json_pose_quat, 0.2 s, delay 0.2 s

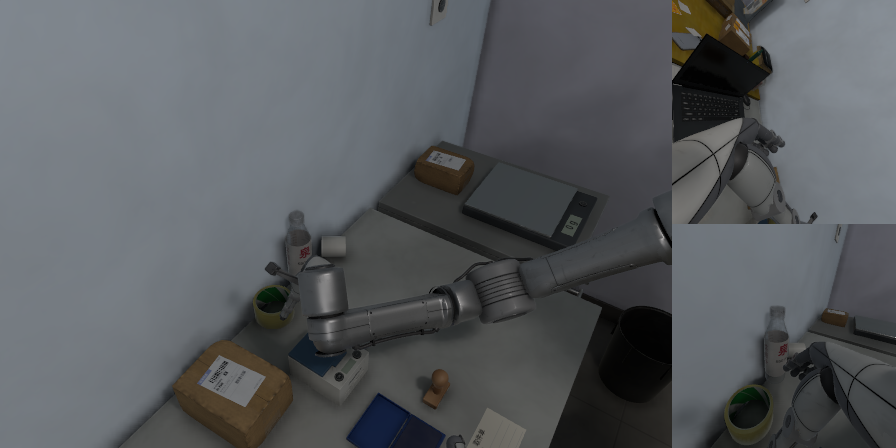R 728 -484 112, 42 -27 -87, -54 -84 0, 104, tips 9 -10 133, 25 112 135, 6 113 135, -11 113 132. L 665 25 404, 25 -97 2, -89 -22 40, 104, tips 9 10 133, 25 -112 135, 7 -113 135, -11 -113 131. Camera 752 195 877, -12 -75 -65, -99 16 -1
{"right": {"position": [0.728, -0.484, 0.112], "rotation": [0.074, 0.927, -0.273, 0.248], "gripper": 0.104, "thumb": [0.009, -0.010, 0.133], "index": [0.025, 0.112, 0.135], "middle": [0.006, 0.113, 0.135], "ring": [-0.011, 0.113, 0.132]}, "left": {"position": [0.665, 0.025, 0.404], "rotation": [0.545, 0.629, -0.306, 0.462], "gripper": 0.104, "thumb": [0.009, 0.010, 0.133], "index": [0.025, -0.112, 0.135], "middle": [0.007, -0.113, 0.135], "ring": [-0.011, -0.113, 0.131]}}

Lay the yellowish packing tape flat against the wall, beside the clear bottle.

{"done": true}
